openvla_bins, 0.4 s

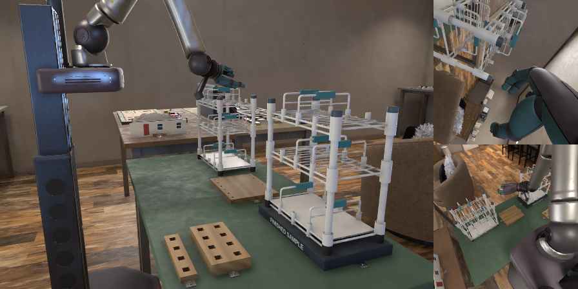R 83 -230 1291, 89 23 40, -35 -21 91, 60, tips 15 9 124, 24 85 125, 6 85 125, -10 40 66, -21 39 60. Base. Camera 481, -1 -97 -23

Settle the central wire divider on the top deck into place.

done
